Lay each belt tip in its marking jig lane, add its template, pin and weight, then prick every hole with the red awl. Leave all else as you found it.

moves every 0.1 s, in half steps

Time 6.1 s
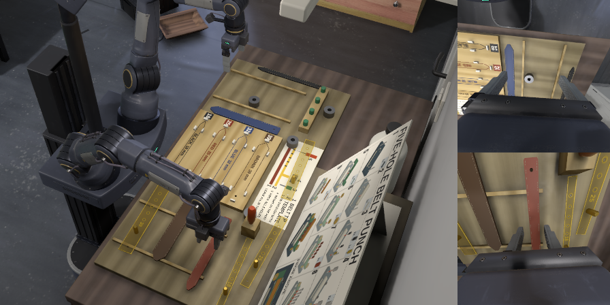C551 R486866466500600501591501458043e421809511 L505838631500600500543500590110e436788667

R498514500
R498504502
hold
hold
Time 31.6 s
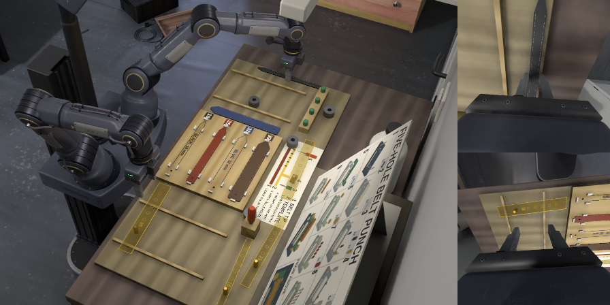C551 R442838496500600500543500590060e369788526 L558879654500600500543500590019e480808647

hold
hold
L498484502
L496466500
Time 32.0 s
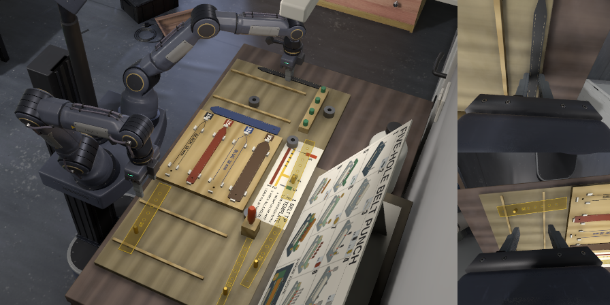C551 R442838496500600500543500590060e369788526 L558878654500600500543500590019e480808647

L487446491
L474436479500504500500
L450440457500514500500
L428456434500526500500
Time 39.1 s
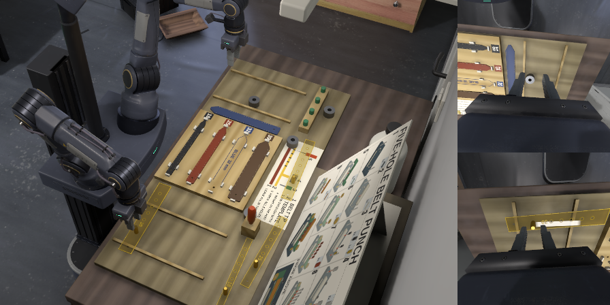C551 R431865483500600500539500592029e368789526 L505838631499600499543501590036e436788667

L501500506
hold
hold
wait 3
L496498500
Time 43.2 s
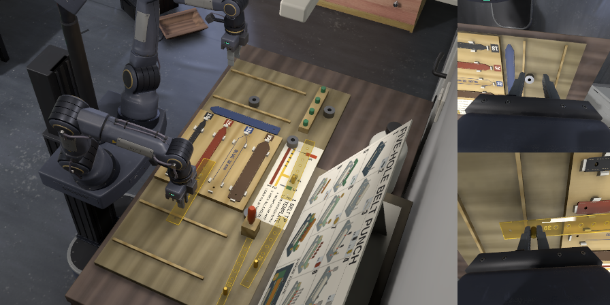C551 R469867503499600500541500591012e392791522 L505838631500600499543501590036e436788667

R610498564
R610498564500502498500
R610498566
R608500563500502498500
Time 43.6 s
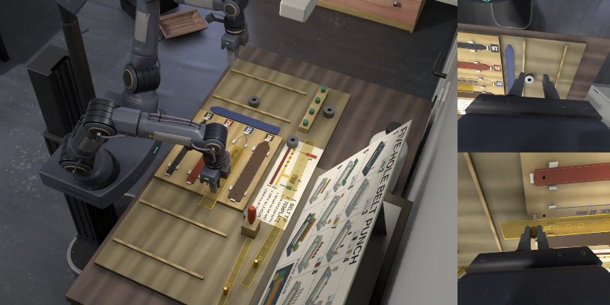C551 R493867518500600500542500591012e413796525 L505838632500600499543501590036e435788667

R603500559
R585498549
R561498534
R536498520
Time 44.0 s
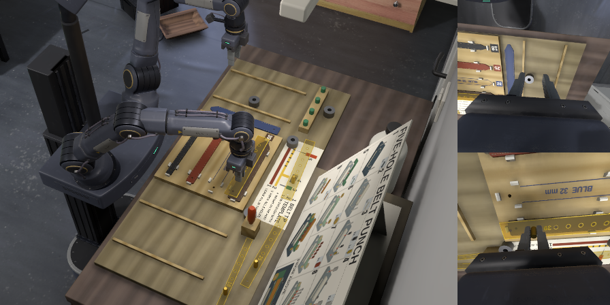C551 R510867527500600500543500590012e431806531 L505838632499600499543501590036e435788667

R513498509
R502498502
hold
R496498500500502500500
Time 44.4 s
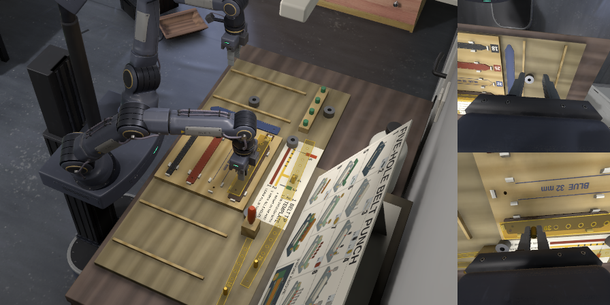C551 R511867528500600500543500590012e433807532 L505838632499600499543501590036e435788667

hold
hold
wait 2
R496498498
hold
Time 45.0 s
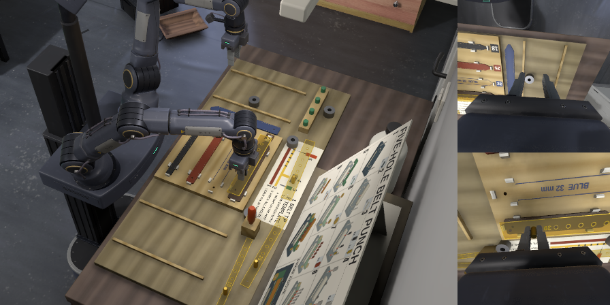C551 R511867528500600500544500590012e433807532 L505838632499600499543501590036e435788667

hold
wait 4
R500510498
R500522496502500500500
R500526496
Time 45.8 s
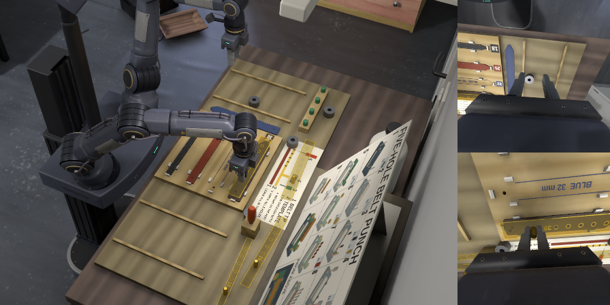C551 R512869527500600500544500590012e433808532 L505838632499600499543501590036e435788667

R498520498500500500518
R496510500
hold
R498500500
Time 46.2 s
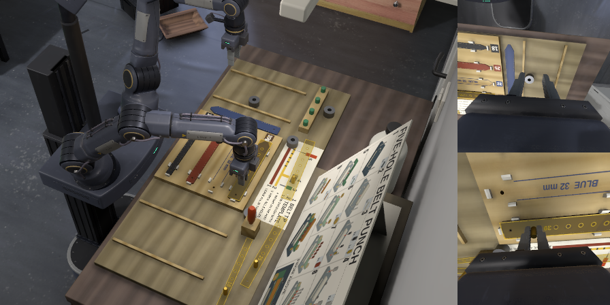C551 R512872527499600500544500590012e433808531 L505838632499600499543501590036e435788667

hold
hold
hold
hold
R496484500
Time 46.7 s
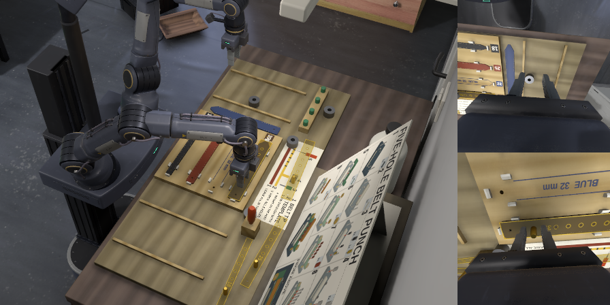C551 R512872527500600500544500590030e434808531 L505838632499600499543501590036e435788667

R498468500
R498444498498500496500
R499424494497500494497
R500414482495500489500
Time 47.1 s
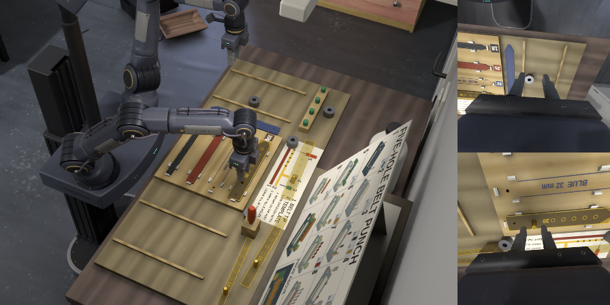C551 R512861526502600499544500590030e432807532 L505838632499600499543501590036e435788667

R501418466493500487500
R504428446493502485500
R505444430493502485500
R507458408492502483500
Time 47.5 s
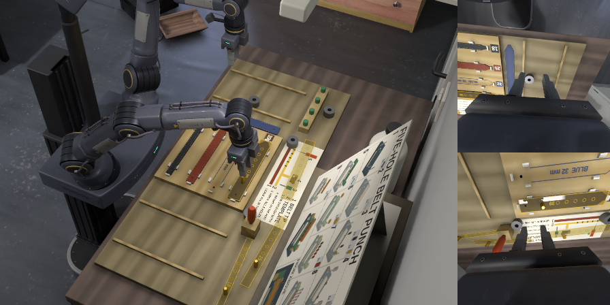C551 R513846516512599494544500590027e430806531 L505838632499600499543501590036e435788667

R509472392490502481500
R510486380490502481500
R511494378490502481500
R510500380490502481500
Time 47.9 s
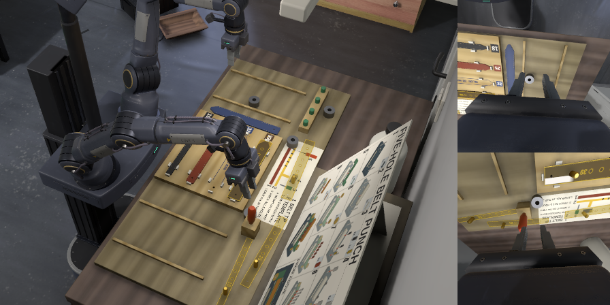C551 R516842491526596487546500589027e430808523 L505838632499600499543501590036e435788667

R510506380490502479500
R509516390490502481500
R508530404490502483500
R508546418490502483500
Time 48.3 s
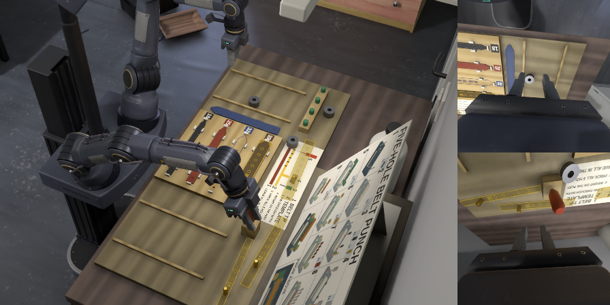C551 R519846467538590480547500588027e429813514 L505838631499600499543501590036e435788667

R507562430492502483500
R505574450491500485500
R503574472491500487500
R499558488495502489500
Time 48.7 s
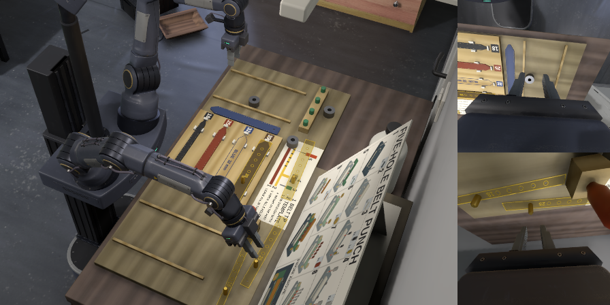C551 R520859456547585475547500588027e424813508 L505838631499600499543501590036e435788667

R498538498497502494500
R498516500
R498504502
hold
hold
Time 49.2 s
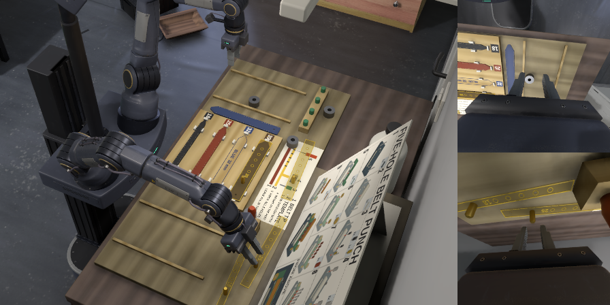C551 R521866455550582473548500588027e422812508 L505838631499600499543501590036e435788667

hold
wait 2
R500498504
hold
R498498502
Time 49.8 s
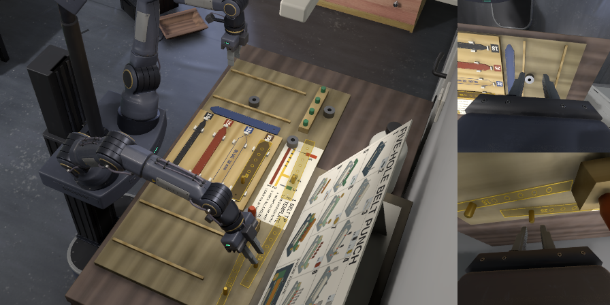C551 R521866455550582473548500588027e422812508 L505838632499600499543501590036e435788667

hold
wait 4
R496514500
R496528498
R496536498
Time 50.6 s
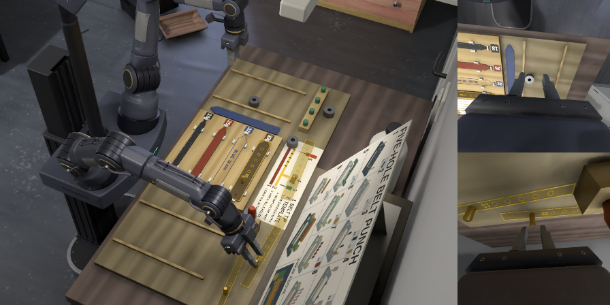C551 R521869455550582473548500588027e422812508 L505838632499600499543501590036e435788667

R498534498
R498526500
R498514502
hold
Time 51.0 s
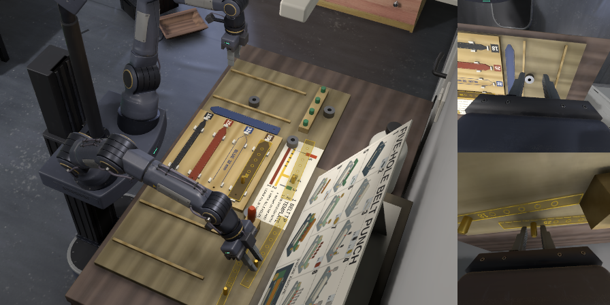C551 R521875454550582473548500588027e423813507 L505838631499600499543501590036e435788667

hold
R498498502
R498498502500500500482
hold
hold
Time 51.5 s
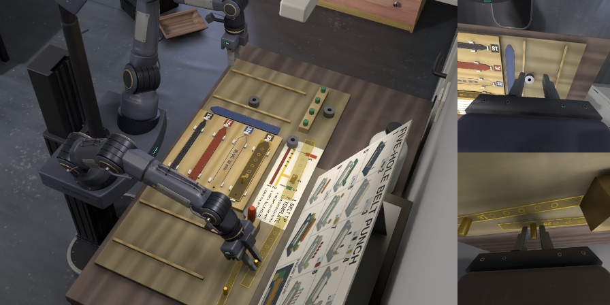C551 R520876455550583473548500588016e423813507 L505838632499600499543501590036e435788667

R498500500
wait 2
R498500502500500500497
R498500502500500500497
R498500502500500500497
R498500502500500500497
R498500502500500500497
R498492502500500500497
R498478502500500500497
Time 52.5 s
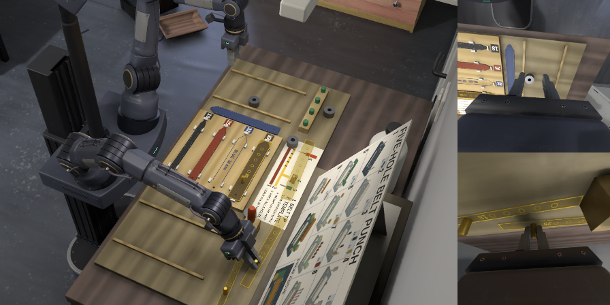C551 R520876455550583473548500588012e423813507 L505838631499600499543501590036e435788667

R498450500500500498497
R498422502500500498497
R493398507500498500497
R488390519500498500497
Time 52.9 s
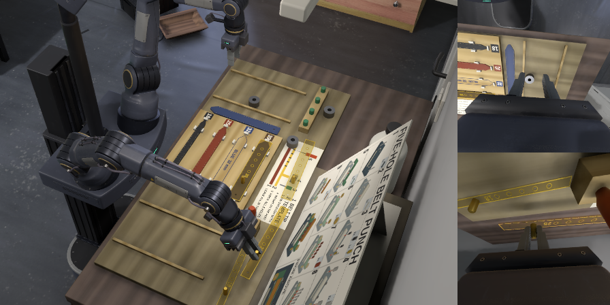C551 R520863455550582473548500588012e422811509 L505838631499600499543501590036e435788667

R482388536500500500497
R472394555500500500497
R462410573500498500497
R455428586500498500497
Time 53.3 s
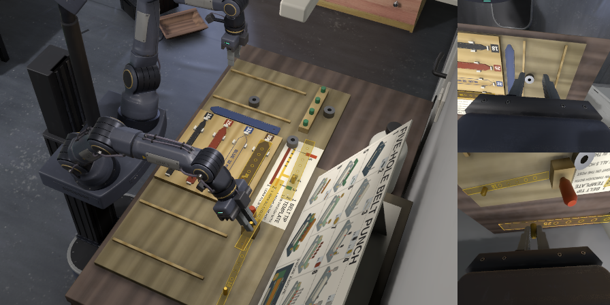C551 R515838466550582474547500588012e415802515 L505838632499600499543501590036e435788667

R450448599500498500497
R447466607500498500497
R446478611500500500497
R444488615500500500497
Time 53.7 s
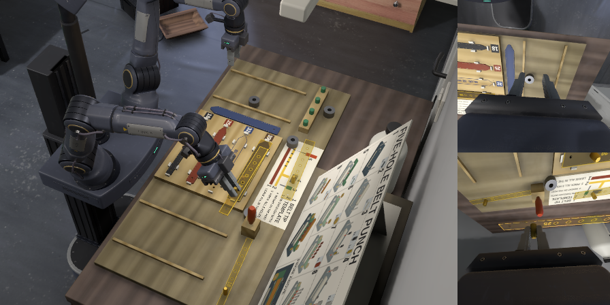C551 R504830489551582474546500589012e399791524 L505838632499600499543501590036e436788667

R444496615502498500497
R444502613502498500497
R444510611502498502497
R444518615500498502497
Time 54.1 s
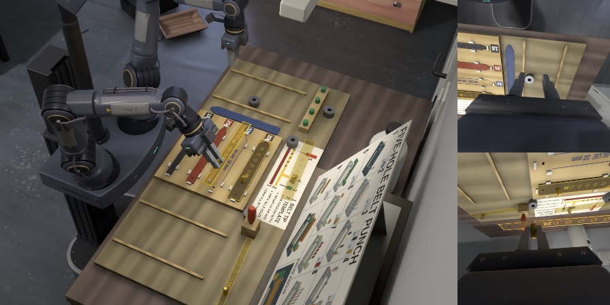C551 R492830513551582475545500589012e384787529 L505838632499600499543501590036e436788667

R447532607500498500497
R451550602502498500497
R457570588502498500497
R467588571500498500497
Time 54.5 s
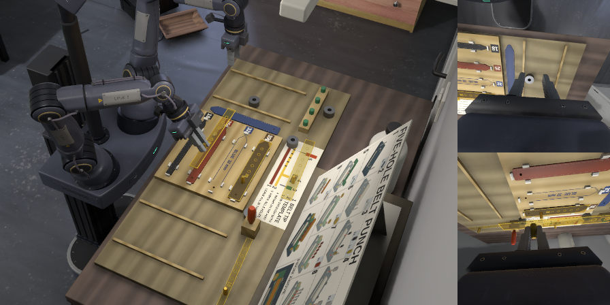C551 R482841535551582475544500590012e376787529 L505838632499600499543501590036e436788667

R473598551500498500497
R483598532502498500497
R490582519502500502497
R493558507502500502497
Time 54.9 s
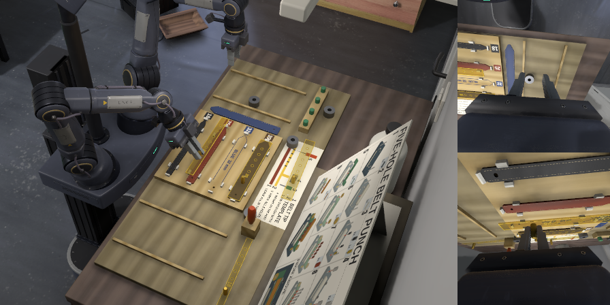C551 R478862543551582475543500590012e379786531 L505838632499600499543501590036e436788667

R496530502500500500497
R496508500500500498497
R496500502500500500497
R498498500502500500505
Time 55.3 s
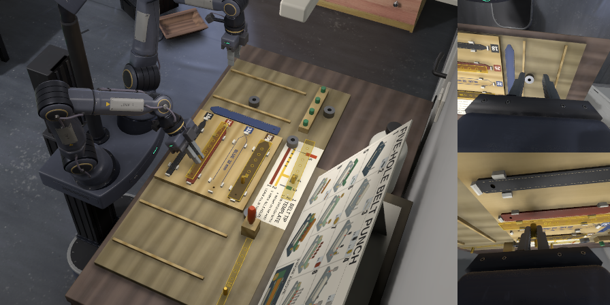C551 R478866543551582475543500590012e381786531 L505838632499600499543501590036e436788667

hold
hold
hold
hold
hold
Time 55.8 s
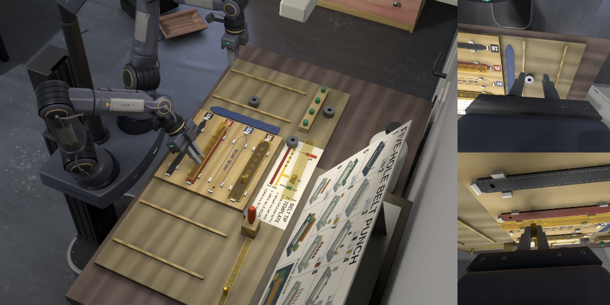C551 R478866543551583476543499590012e381786531 L505838632499600499543501590036e436788667

R498508502498500500500
R498518502
R496522502
R496518500500500500518
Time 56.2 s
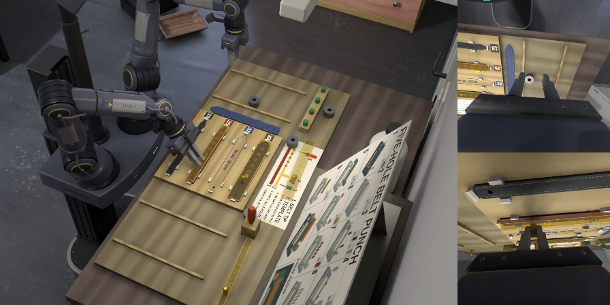C551 R478869543551582475543500590012e382786532 L505838632499600499543501590036e436788667

R498510500
hold
hold
hold
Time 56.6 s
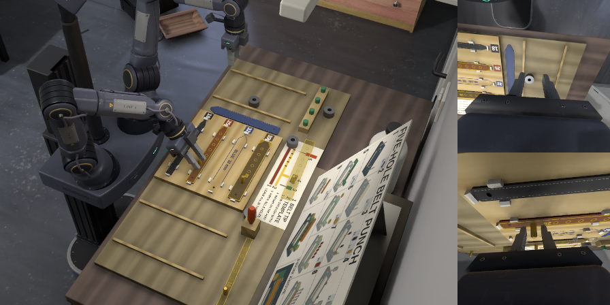C551 R478870543551582475543500590030e383786532 L505838632499600499543501590036e436788667

hold
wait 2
R496484500 L499498488500500498471
R496466500 L505498474
R496438500 L511498451
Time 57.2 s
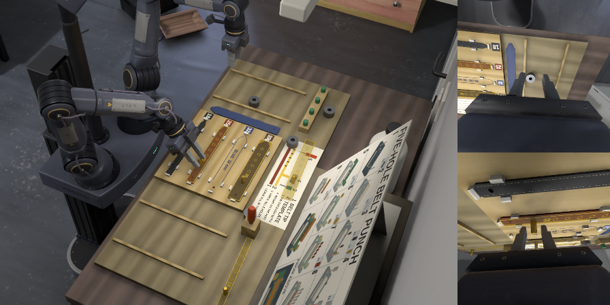C551 R478868543551582475543500590030e382786531 L506838630500600499543501590036e437788666

R496414500500500502500 L517500429
R492408495503500508500 L518500423e530494439
R485414488507500515500 L518502427
R474428475508500517500 L515512435
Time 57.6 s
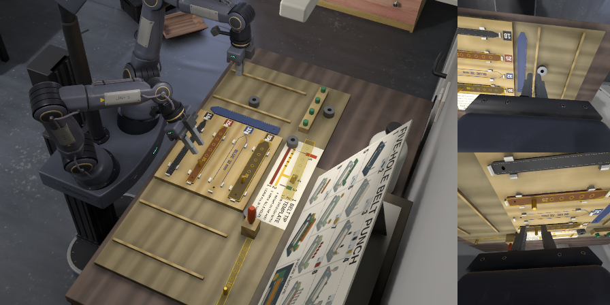C551 R477851543548585477543500590030e376787530 L510838616500600500543500590005e443787654

R466442462508500517500 L514526443
R454456443510500519500 L511540451500502500500
R443468428510500523500 L508552463
R434480417511500525500 L505566472
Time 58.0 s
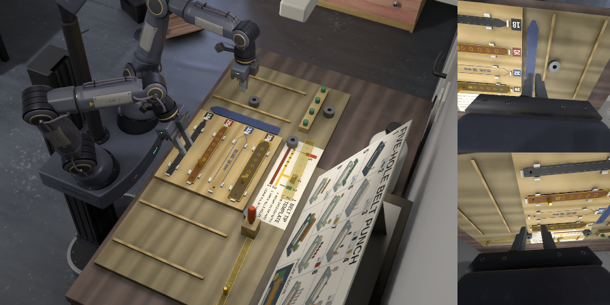C551 R467838530533593484543500590030e370788528 L513847603500600500544500590005e448788646

R427490408513500528500 L504578480
R422496401513500529500 L501582488
R423498404511500527500 L501576494
R429500410511500525500 L498554498
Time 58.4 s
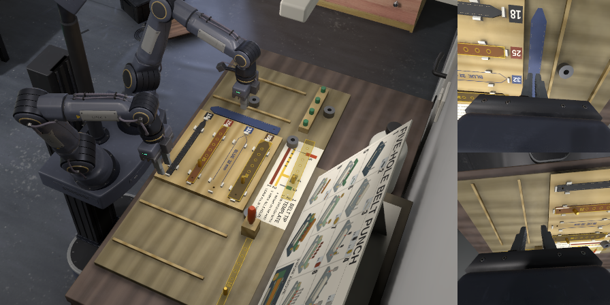C551 R452837510514599494542500591030e367788527 L514864599500600500544500590005e451789642

R436502421510500523500 L498534502
R455500445506500517500 L498514502
R473500467503500510500 L498504502
R485500486
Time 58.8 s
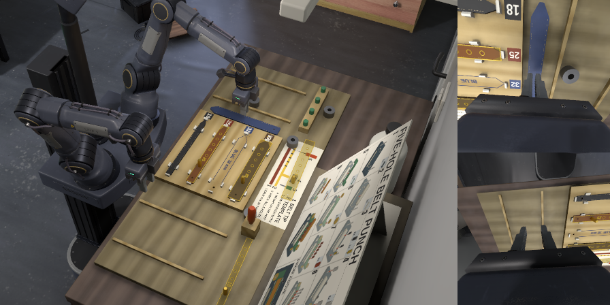C551 R442837497501600500542500591030e369788526 L514869599500600500543500590005e451789642

hold
R498498502
hold
hold
hold
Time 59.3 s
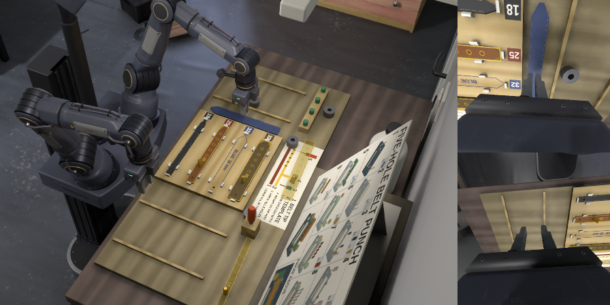C551 R441837496500600499542500591030e369788526 L514869599500600500544500590005e451789642

hold
hold
L500498502
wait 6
L500514504
L499528506
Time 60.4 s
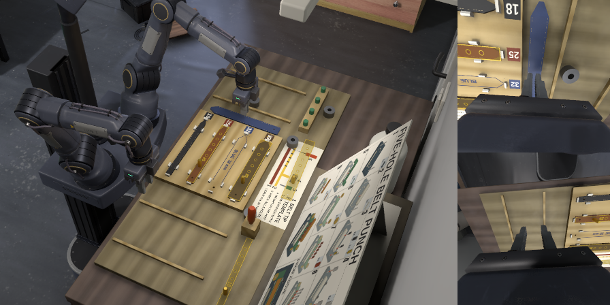C551 R441837496501600499542500591030e369788526 L514870600500600500544500590005e452789642

L497534506
L498530504
L500522502
L498516502
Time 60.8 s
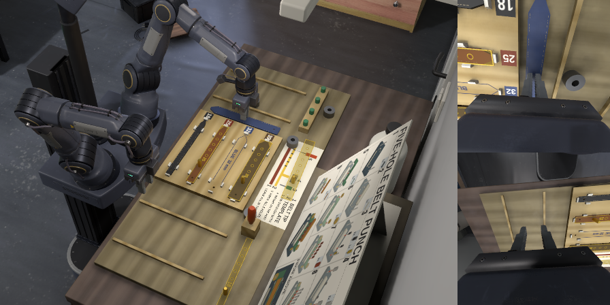C551 R441837496500600499542500591030e369788526 L514877600500600500544500590005e453790641

L498508500
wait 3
L498500502
hold
L500502504
L499504506
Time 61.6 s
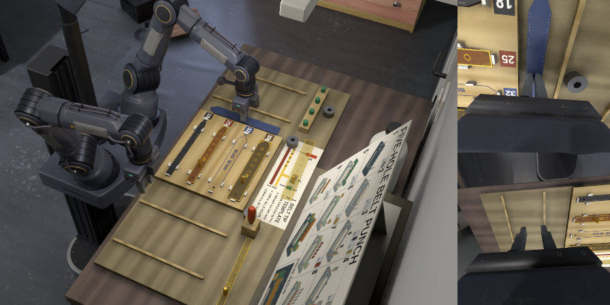C551 R441837496501600499542500591030e369788526 L514878600500600500544500590005e454790640

L501504508
L505502513
L505502515
L503502512
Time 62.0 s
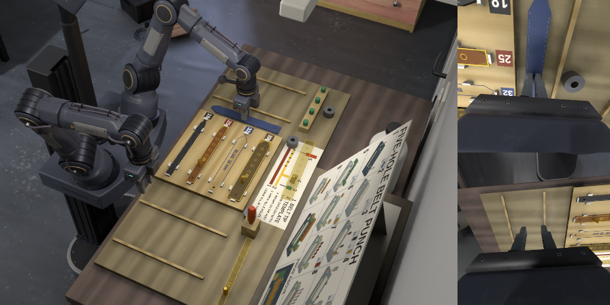C551 R441837496501600499542500591030e369788526 L515878601500600499544501590005e454790641

L501502510
hold
hold
hold
L500494504
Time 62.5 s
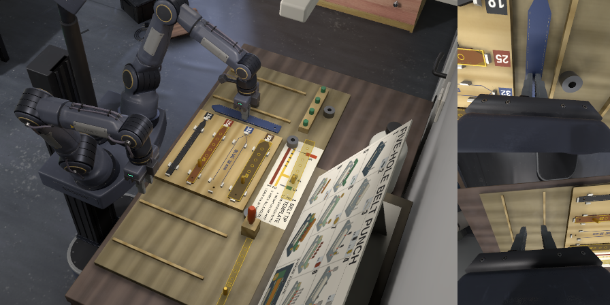C551 R441837496501600499542500591030e369788526 L516878602500600499544501590005e454790641

L500482504500500500540
L498466502500500498540
L498456500500500498540
L498462500500498500535
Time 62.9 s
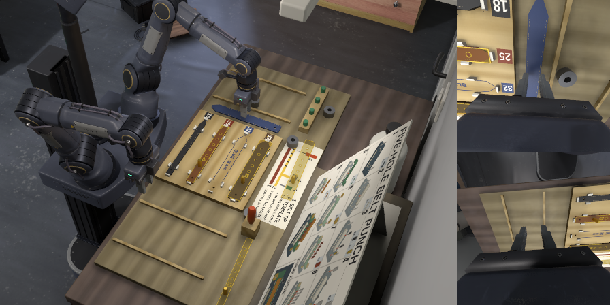C551 R441837496501600499542500591030e369788526 L516872603501600500544500590029e452789643

L496478498
hold
hold
hold
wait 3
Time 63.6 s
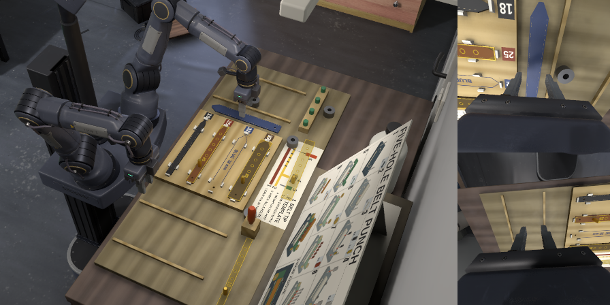C551 R441837496500600499542500591030e369788526 L515869602500600500543500590050e452789643

L500514504502502500500
L500530504
L498538502
L498534502
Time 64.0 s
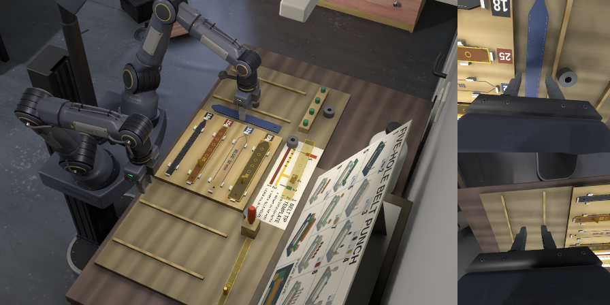C551 R441837496501600499542500591030e369788526 L516873602500600501544499590050e453790642

L498526502
L498516502
L498506502
hold
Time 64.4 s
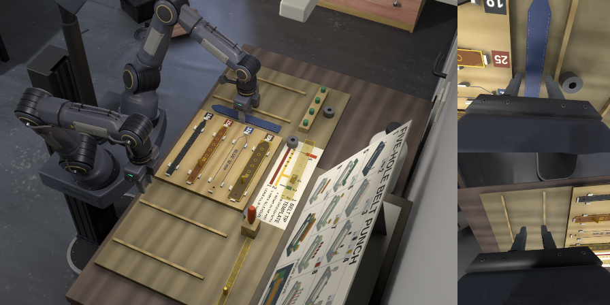C551 R441837496500600499542500591030e369788526 L515879602500600501544499590050e454790641

hold
L498500502500500500481
hold
hold
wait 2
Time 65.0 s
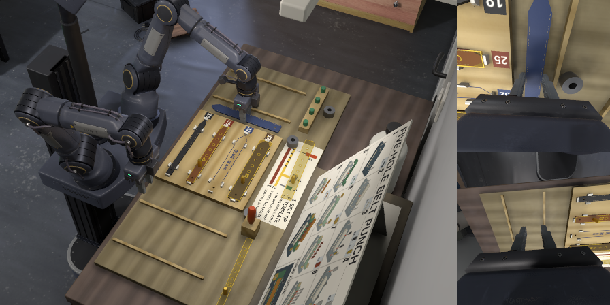C551 R441837496500600499542500591030e369788526 L515879603500600501544499590035e454790641

hold
hold
hold
L500484500
